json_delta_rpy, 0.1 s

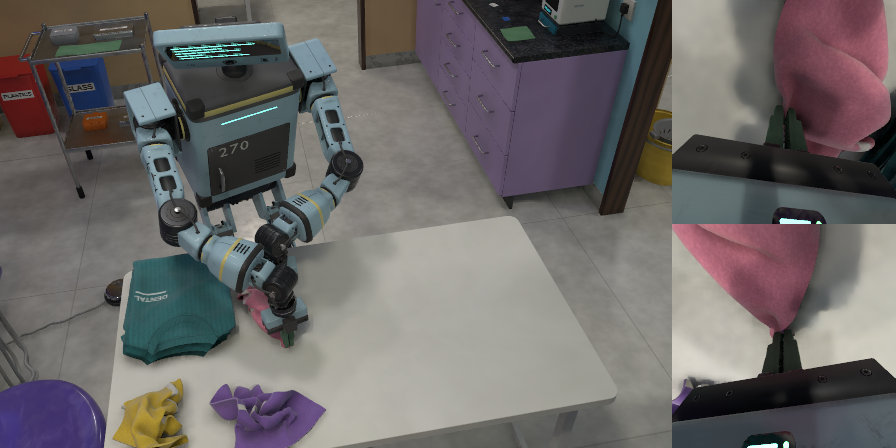R 617 -149 818, 5 -3 -100, 4 100 -2, 2. L 451 -94 818, 0 0 -100, -34 -94 0, 4. Base. Camera 1676 -516 2172, -68 34 -65, 48 88 -5

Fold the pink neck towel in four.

{"right": {"position": {"x": 0.3, "y": -0.5, "z": 1.0}, "rotation": {"roll": -0.3, "pitch": 0.1, "yaw": -0.4}, "grip": 0.00}, "left": {"position": {"x": 0.0, "y": -0.2, "z": 0.8}, "grip": 0.00}}
